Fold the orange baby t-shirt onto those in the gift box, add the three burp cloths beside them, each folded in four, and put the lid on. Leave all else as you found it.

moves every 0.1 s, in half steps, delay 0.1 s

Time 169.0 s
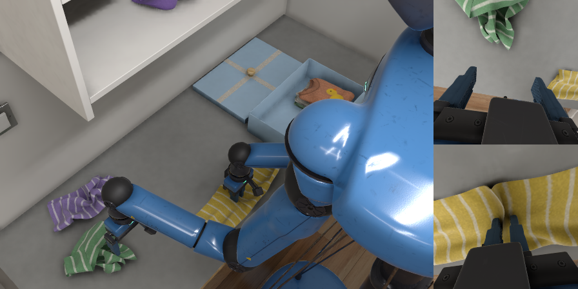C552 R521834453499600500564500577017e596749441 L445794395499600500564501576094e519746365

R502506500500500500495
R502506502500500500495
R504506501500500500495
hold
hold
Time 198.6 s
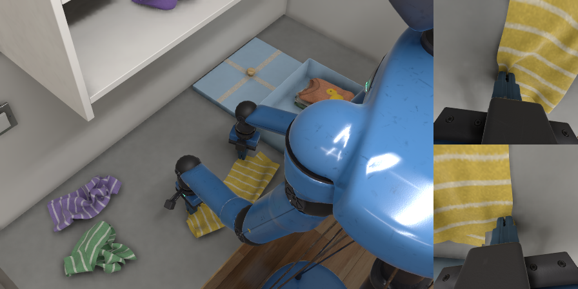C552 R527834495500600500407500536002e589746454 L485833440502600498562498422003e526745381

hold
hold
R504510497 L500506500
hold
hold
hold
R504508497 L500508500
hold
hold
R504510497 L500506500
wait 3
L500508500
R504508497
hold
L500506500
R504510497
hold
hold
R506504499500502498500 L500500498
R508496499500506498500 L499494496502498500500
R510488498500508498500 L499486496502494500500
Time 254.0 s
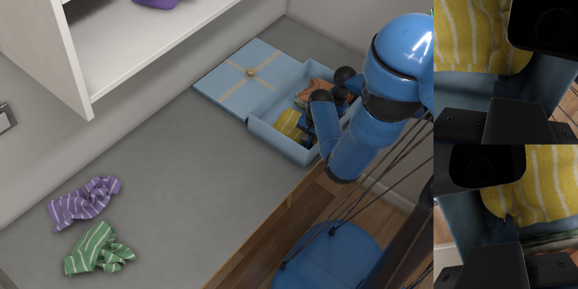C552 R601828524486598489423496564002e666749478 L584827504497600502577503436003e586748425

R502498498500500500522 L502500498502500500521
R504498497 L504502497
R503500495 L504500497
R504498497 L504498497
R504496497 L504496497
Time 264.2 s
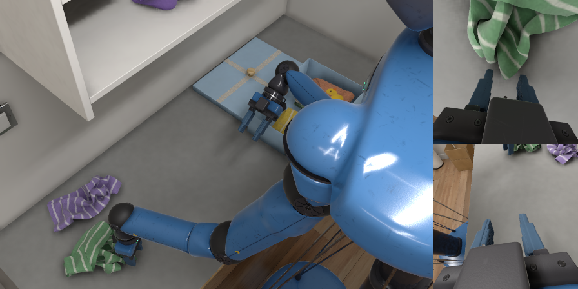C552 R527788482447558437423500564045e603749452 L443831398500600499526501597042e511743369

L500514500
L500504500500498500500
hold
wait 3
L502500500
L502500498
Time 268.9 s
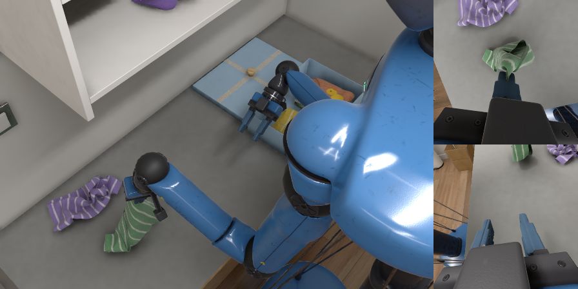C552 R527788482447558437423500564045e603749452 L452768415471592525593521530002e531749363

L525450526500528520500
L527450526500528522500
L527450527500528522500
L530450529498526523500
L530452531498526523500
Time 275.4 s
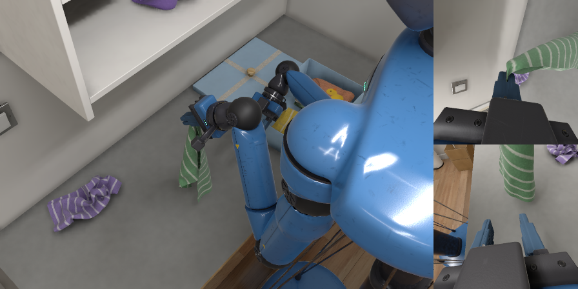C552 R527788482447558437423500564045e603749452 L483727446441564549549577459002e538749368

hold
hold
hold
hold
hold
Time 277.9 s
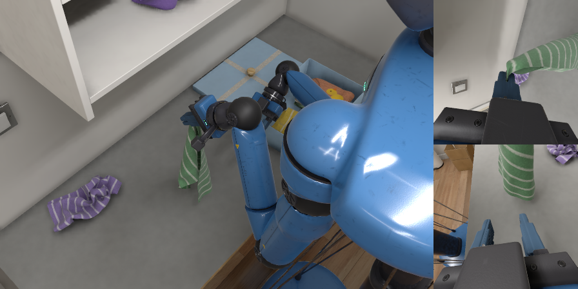C552 R527788482447558437423500564045e603749452 L483727446441564549549577459002e538749368

hold
hold
hold
hold
hold
R501500496500506500500 L501498504502496502500
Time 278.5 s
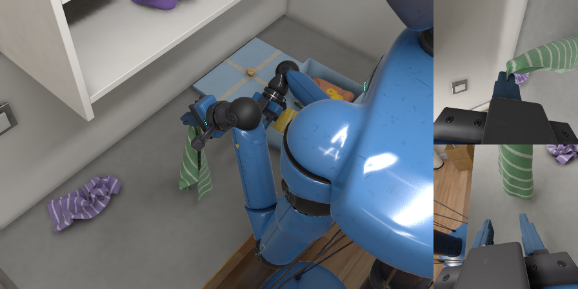C552 R527788482447558437423500564045e603749452 L483727446441564549549577459002e538749368

R501502494498514500500 L499498508502492502500
R501502492498522500500 L500498510504488501500
R500504490500526502500 L500498512506484501500
R500504488500530502500 L499500514507482503500
R500504488498534500500 L499498516507480503500
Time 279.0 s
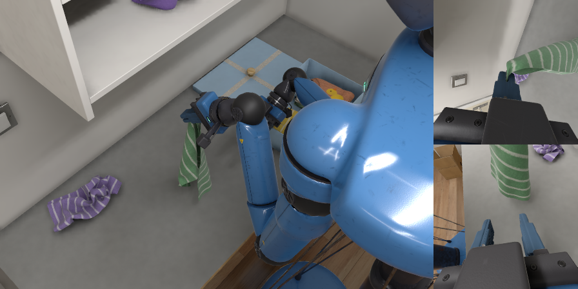C552 R527789479435557449438500579045e609750442 L483727449434561544553579469002e538749371

R498506488498534500500 L499498516506480501500
R497506486500534502500 L497500517506480501500
R495506487500534502500 L497500517507478503500
R494506489498532502500 L499498516507478503500
R494506489498532502500 L499500516507480503500
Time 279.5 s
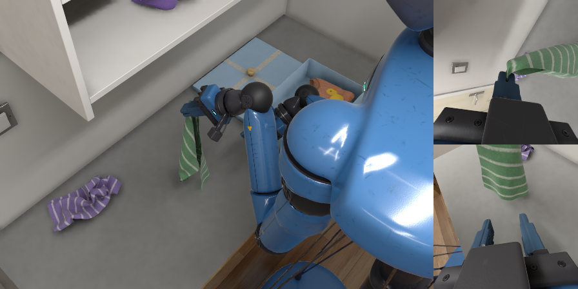C552 R526790476422556472466501594045e619750428 L482727454425557533556581485002e539747377

R494506489500532502500 L499500516507480503500
R492504487500530502500 L499500516507480503500
R492506487500530502500 L499498518507482503500
R490506490500530502500 L497498517507482505500
R490506492501530504500 L497498517507480505500
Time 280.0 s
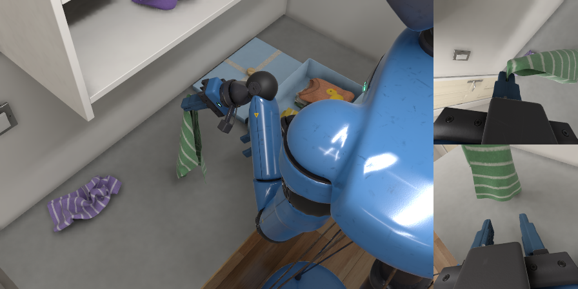C552 R524792473416555496495501600045e630747421 L482727459418553522555584500002e539745384

R488506492501530504500 L499500516507480505500
R488506490500530502500 L499500516507482505500
R486506490501530504500 L497500517505482505500
R486506490501528504500 L497498517505484503500
R486506492500524502500 L499498514505486503500
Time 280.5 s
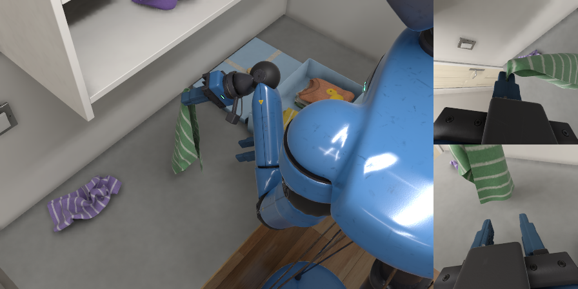C552 R520794470417552520523500597045e639745425 L481727463413549510550586514002e539743391

R486504492500522502500 L498500513505486503500
R486504492501522504500 L498500511503486504500
R486504492500522502500 L498498511503486504500
R486504492500524502500 L500500510505486503500
R484504493502526502500 L500500512505486505500
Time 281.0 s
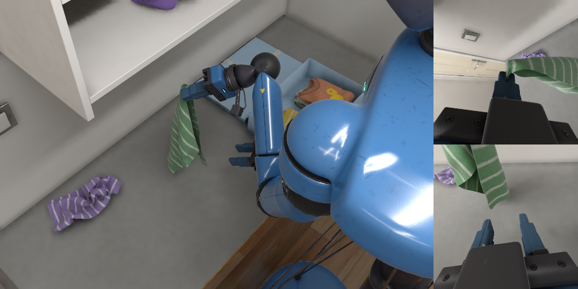C552 R517796468422550537543500590045e639746433 L480727467411545500544587524002e539740397

R480506493502528502500 L499500514505484505500
R476506492501532504500 L497498517505482505500
R474506491501534504500 L497500517505480505500
R472506489500534502500 L497500517505480505500
R471506487500534502500 L497498517505480505500
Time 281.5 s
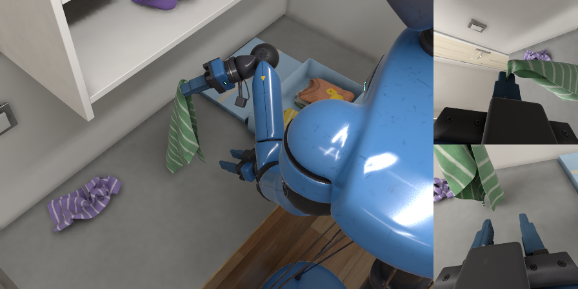C552 R510798465435548559567500574045e625749439 L480727471410541486534587535002e539734406

R473506487502534502500 L499498516505482505500
R473508489500530500500 L499500514505482505500
R476506490500526500500 L498500513505484503500
R480506491500522500500 L500498510503488504500
R486504492500516500500 L499498508503492504500
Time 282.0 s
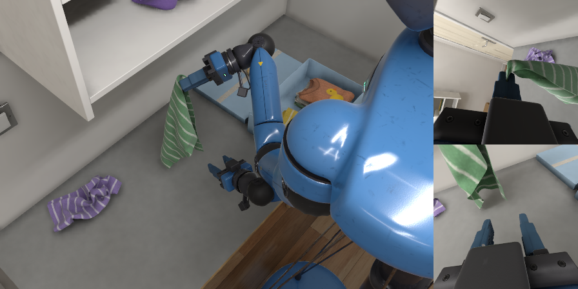C552 R504799462451547574584500555045e609750437 L479727475411538474525587543002e538729413

R493502495
L502500500500498500500
hold
L502498500
hold
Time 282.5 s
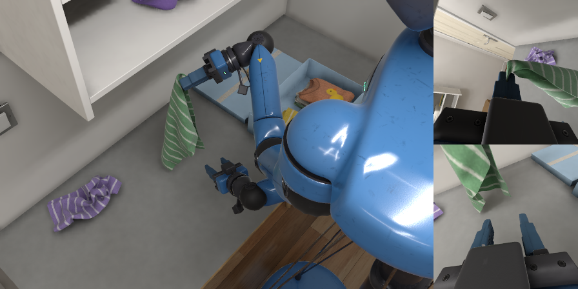C552 R502800462455547576586500550045e603750435 L479727475412537472522587544002e538727416

hold
hold
hold
hold
hold
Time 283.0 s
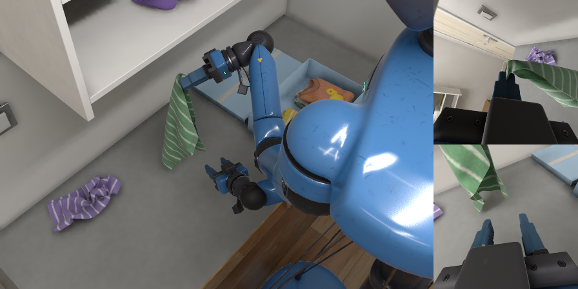C552 R502800462455547576586500550045e603750435 L479727476412537472523587544002e538727416

hold
hold
hold
hold
R500498500
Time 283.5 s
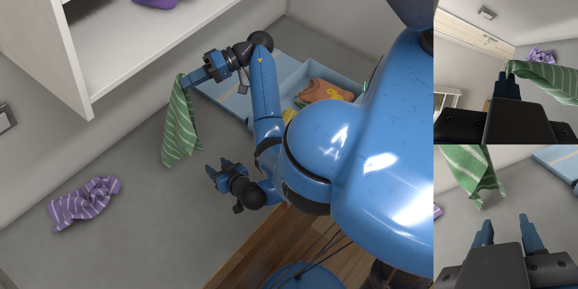C552 R502800462455547576586500550045e603750435 L479727476412537472523587544002e538727416

hold
hold
hold
hold
hold
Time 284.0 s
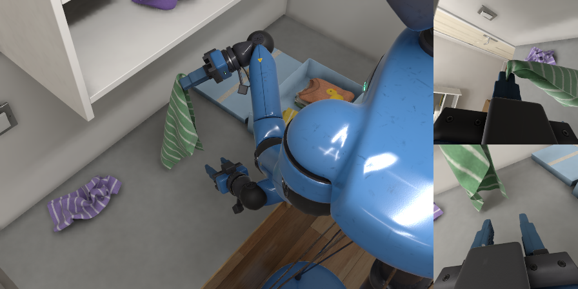C552 R502800462455547576586500550045e603750435 L479727476412537472523587544002e538727416

hold
hold
hold
hold
hold
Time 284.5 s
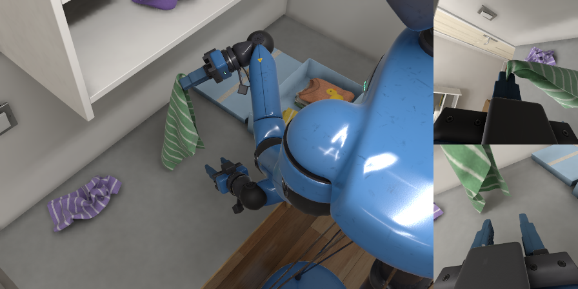C552 R502800462455547576586500550045e603750435 L479727476412537472523587544002e538727416

hold
hold
hold
hold
hold
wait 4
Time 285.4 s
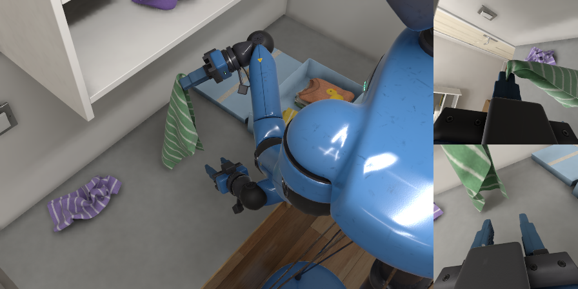C552 R502800462455547576586500550045e603750435 L479727476412537472523587544002e538727416

hold
hold
hold
hold
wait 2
R502500510500494500491
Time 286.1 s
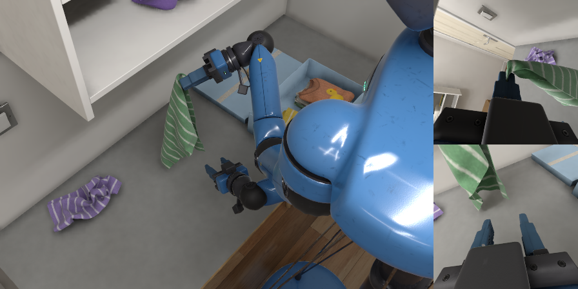C552 R502800462455547576586500550045e603750435 L479727476412537472523587544002e538727416

R502500522502486502500
R504502532505478503500
R501502536505474505500
R497504539505472505500
R493504540507472505500
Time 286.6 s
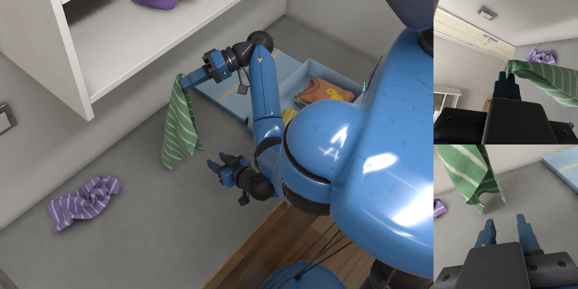C552 R502800468444544570578501563036e611750437 L479727476412537472523587544002e538727416

R488508535505476503500
R481510528503480504500
R474510525503484504500
R470512524502486502500
R469514522502490502500
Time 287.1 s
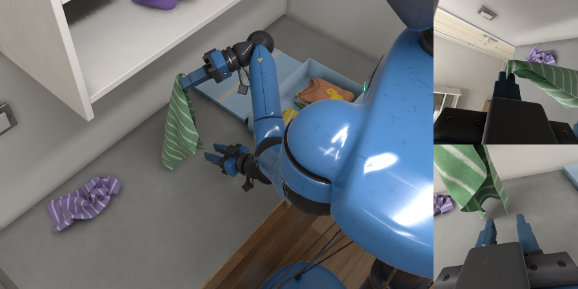C552 R497803478428539557562500578036e613750437 L479727475412537472523587544002e538727416

R471514520502492502500
R477514517
R482510511500498500500
R491504506
hold
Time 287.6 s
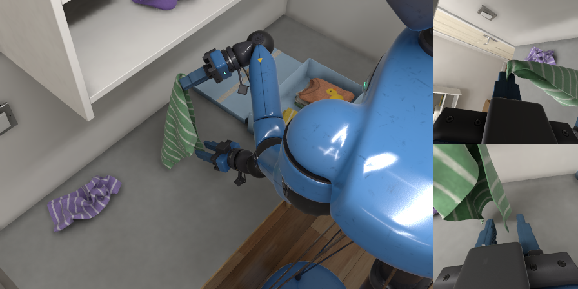C552 R490806483424538554558500582036e606750439 L479727476412537472523587544002e538727416

hold
hold
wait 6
R500500500
R496502503
R494502503
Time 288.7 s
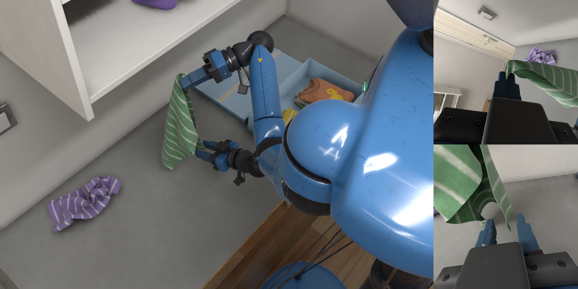C552 R490806483424538554558500582036e606750439 L479727476412537472523587544002e538727416

hold
R498498500
hold
hold
hold
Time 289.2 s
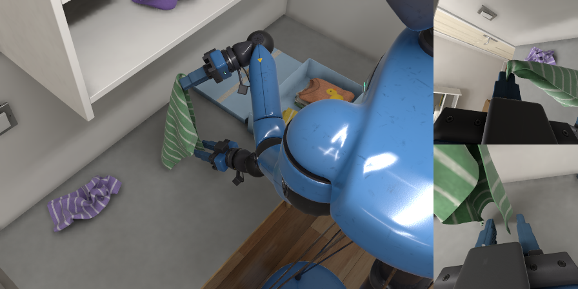C552 R490807483424538554558500582036e605750439 L479727476412537472523587544002e538727416

hold
R500500500500500500464
hold
hold
hold
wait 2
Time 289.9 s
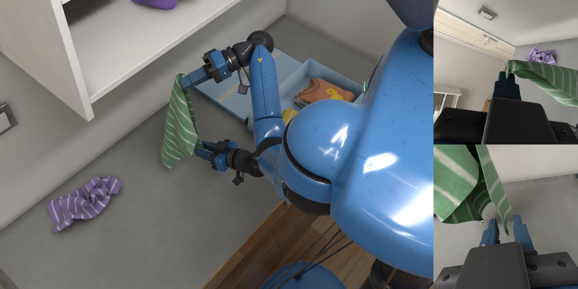C552 R490807483424538554558500582020e605750439 L479727476412537472523587544002e538727416

hold
hold
hold
hold
hold
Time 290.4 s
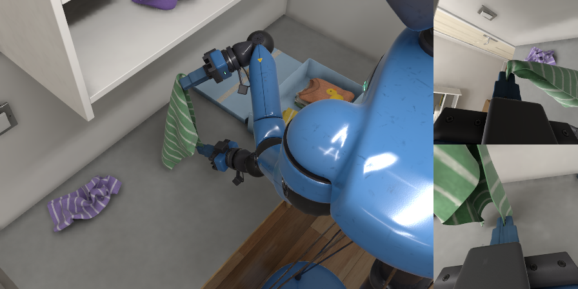C552 R490807483424538554558500582002e605750439 L479727476412537472523587544002e538727416

hold
hold
R505500503495494497500 L499502496500504498500
R509498504495486495500 L499504492499510494500
R511496506495484495500 L499504492499510494500
R509494504495486497500 L499502492499510494500
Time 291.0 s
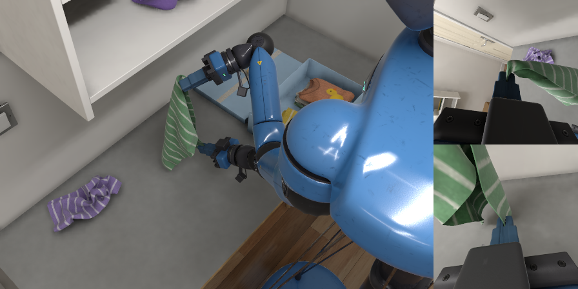C552 R491807484422542546551501586002e608750439 L479728474411540476528586542002e538729413

R507494505495488497500 L499504492499510494500
R509496506497488494500 L499502492499508494500
R512496508497488494500 L499504492499508494500
R511494506497486494500 L499506492499510494500
R511492506497486494500 L500506490499512494500
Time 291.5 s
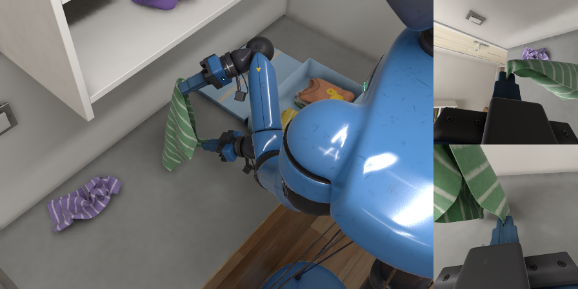C552 R494805486419547535541502591002e612750438 L479729472412545484537585538002e538733408

R509492504497486494500 L500504490499512492500
R513492504497482492500 L498506488499512492500
R518488507496476491500 L497512484496518489500
R522482508497472486500 L498514480495524487500
R524480508499472484500 L500514478495524487500
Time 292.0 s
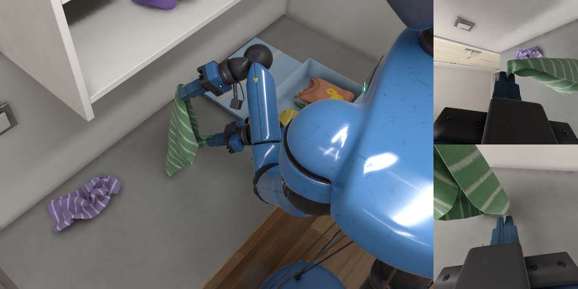C552 R498802488418555518523503597002e613750437 L478732469415553497550582529002e537738401

R524480510501474484500 L500516478494524487500
R524480510503476483500 L498516476492524489500
R527478511505476483500 L500518476490524490500
R528476511509476482500 L499520474486524488500
R530474511512478479500 L499522472481522487500
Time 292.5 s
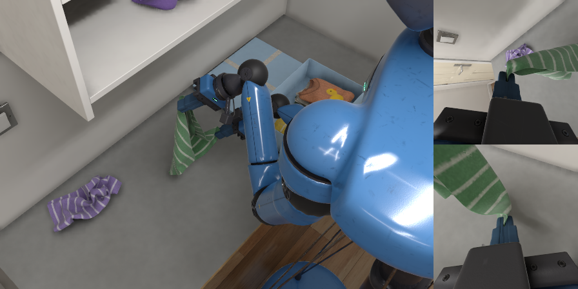C552 R505796491424565503502498600002e611750439 L478736463422562509562577511002e537742392

R530472511514480479500 L500524469477522488500
R530470511516482479500 L500524469475524488500
R530470511516482479500 L500526467473524489500
R530470511518482478500 L500526467473520489500
R530468509518482478500 L502528467473520489500
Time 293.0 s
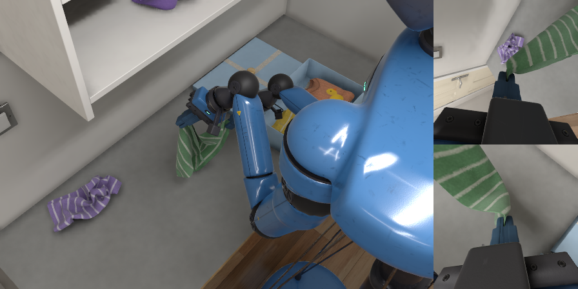C552 R514788494440580501479483596002e609750441 L478744453433573510570567476002e535745384

R530466507518482478500 L502528467475520488500
R527466503519482480500 L502526469478518490500
R525466502517482481500 L502526469480516489500
R525466502517480481500 L505526471482514491500
R524466500517480481500 L505526471482514491500
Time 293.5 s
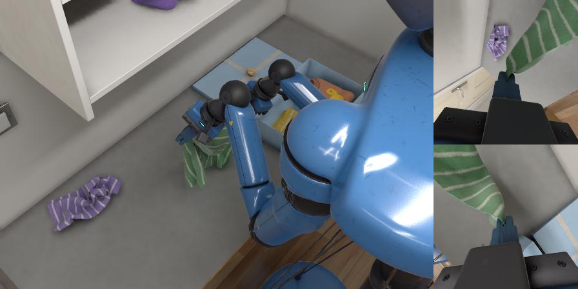C552 R522778495455589506459473587002e607750442 L479751445442581505570553452002e535747379

R524464500519480482500 L505526471482514491500
R526462497519480482500 L507526470484514491500
R526464495519478482500 L507528470484514493500
R524464496519478484500 L507528470484512493500
R522466496518480487500 L505524473487510494500
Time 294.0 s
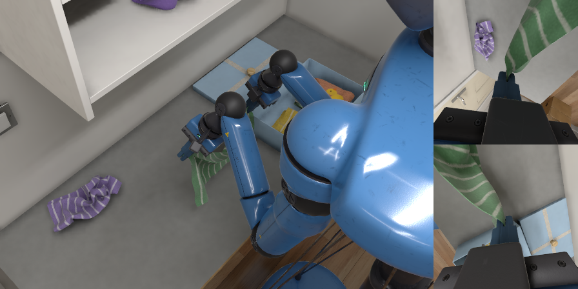C552 R529768494468593516438467571002e605750443 L481759437449586499566539436002e536748373

R518470497514484487500 L504520479489508494500
R513476495512488490500 L505516485491506496500
R508484497509490492500 L504512489493504497500
R504492499 L503506493
hold
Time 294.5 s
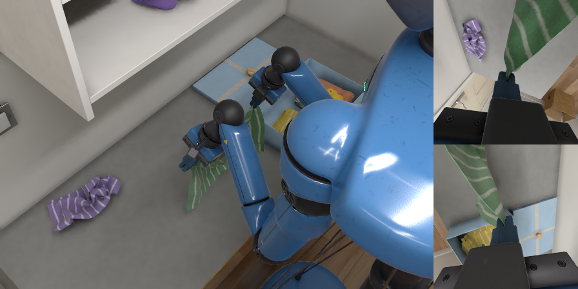C552 R532763493474594521428466561002e604750443 L482763433451587495564532430002e537749371

hold
hold
hold
hold
hold
